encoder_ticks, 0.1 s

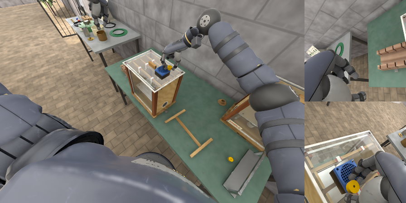R joints 81 5 -62 68 91 -80 -31, 552 99 1083, -3 0 -100, 0 100 0, 22, tips 15 25 124, 24 63 125, 6 62 125, -10 43 56, -22 42 51. L joints -16 128 23 97 95 -59 22, 549 440 1223, 0 31 -95, -100 0 0, 16, tips 15 -25 124, 16 -68 126, 6 -43 74, -10 -40 66, -21 -39 59. Torso joints 718. Base. Head 21 56. Camera 116 26 1417, 52 20 -83, 36 -93 0
2964,2110,1342,2825,3084,1135,1699,22,15,25,124,24,63,125,6,62,125,-10,43,56,-22,42,51,1863,3501,2308,3154,3131,1376,2304,16,15,-25,124,16,-68,126,6,-43,74,-10,-40,66,-21,-39,59,718,0,0,2048,2286,2690

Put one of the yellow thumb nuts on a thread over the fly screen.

2965,2110,1342,2825,3084,1135,1699,27,15,24,124,24,66,125,6,66,125,-10,43,58,-21,41,53,1863,3500,2308,3154,3131,1376,2304,16,15,-25,124,15,-68,126,6,-43,73,-10,-40,66,-21,-39,60,718,0,0,2048,2285,2690
